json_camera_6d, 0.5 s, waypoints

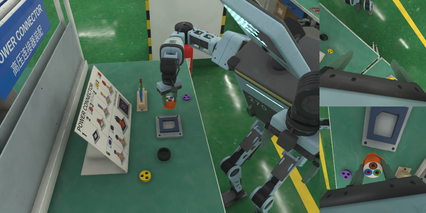R 49 -27 1274, 4 75 67, -88 34 -32, 47. L 307 132 628, 3 75 66, 54 54 -64, 110. Base. Camera 898, -3 -75 -66
{"right": {"position": [0.049, -0.027, 1.274], "rotation": [0.466, 0.574, -0.673, -0.884, 0.339, -0.322], "gripper": 0.047}, "left": {"position": [0.307, 0.132, 0.628], "rotation": [0.839, -0.382, 0.389, 0.544, 0.542, -0.641], "gripper": 0.110}, "base": [0.000, 0.000, 0.000]}

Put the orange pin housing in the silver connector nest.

{"right": {"position": [0.045, 0.042, 1.199], "rotation": [0.770, 0.402, -0.495, -0.637, 0.533, -0.557], "gripper": 0.037}, "left": {"position": [0.307, 0.131, 0.628], "rotation": [0.839, -0.381, 0.389, 0.543, 0.542, -0.641], "gripper": 0.110}, "base": [0.000, 0.000, 0.000]}
